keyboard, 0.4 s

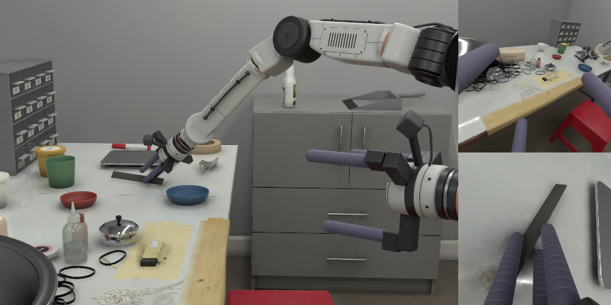R -243 525 1864, -67 67 32, -60 -74 29, 29. L 147 246 861, -77 7 64, 58 -34 74, 116. Camera 544, 0 24 97, 100 0 0

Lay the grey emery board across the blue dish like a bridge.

R> d48 r1 s19 q2 x10
